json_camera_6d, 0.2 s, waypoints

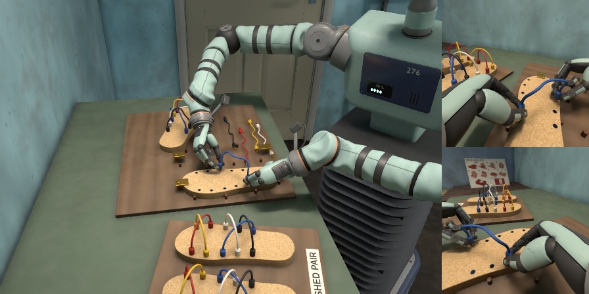R -5 45 974, 59 80 7, -56 47 -68, 0, tips 13 31 105, 13 49 105, 6 38 53. L 71 77 924, -55 25 79, 69 -39 61, 0, tips 13 -32 104, 13 -50 105, 6 -37 53. Base. Camera 632, 0 -83 -56
{"right": {"position": [-0.005, 0.045, 0.974], "rotation": [0.576, -0.363, -0.733, -0.564, 0.473, -0.677], "gripper": 0.000, "thumb": [0.013, 0.031, 0.105], "index": [0.013, 0.049, 0.105], "middle": [0.006, 0.038, 0.053]}, "left": {"position": [0.071, 0.077, 0.924], "rotation": [-0.458, -0.888, -0.039, 0.694, -0.385, 0.608], "gripper": 0.000, "thumb": [0.013, -0.032, 0.104], "index": [0.013, -0.050, 0.105], "middle": [0.006, -0.037, 0.053]}, "base": [0.000, 0.000, 0.000]}

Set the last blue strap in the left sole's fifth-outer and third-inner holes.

{"right": {"position": [-0.005, 0.046, 0.974], "rotation": [0.575, -0.362, -0.733, -0.564, 0.474, -0.677], "gripper": 0.000, "thumb": [0.013, 0.044, 0.100], "index": [0.015, 0.035, 0.100], "middle": [0.006, 0.038, 0.053]}, "left": {"position": [0.071, 0.079, 0.924], "rotation": [-0.461, -0.887, -0.039, 0.694, -0.387, 0.607], "gripper": 0.000, "thumb": [0.014, -0.044, 0.100], "index": [0.015, -0.038, 0.100], "middle": [0.006, -0.037, 0.054]}, "base": [0.000, 0.000, 0.000]}
